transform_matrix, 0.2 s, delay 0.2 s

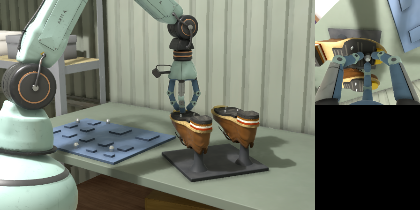R 408 -186 955, 0 0 -100, 88 48 0, 24, tips 0 -20 146, 17 10 147, -17 10 147. Base. Camera -780 -982 1295, 78 59 -23, 60 -80 -1
matrix: -0.477 0.879 0.001 0.408 0.879 0.477 -0.003 -0.186 -0.003 -0.001 -1.000 0.955; gripper: 0.024; thumb: 0.000 -0.020 0.146; index: 0.017 0.010 0.147; middle: -0.017 0.010 0.147
base: 0.000 0.000 0.000

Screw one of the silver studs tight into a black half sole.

matrix: -0.982 0.191 0.003 0.408 0.191 0.982 -0.001 -0.186 -0.003 -0.001 -1.000 0.954; thumb: 0.000 -0.019 0.146
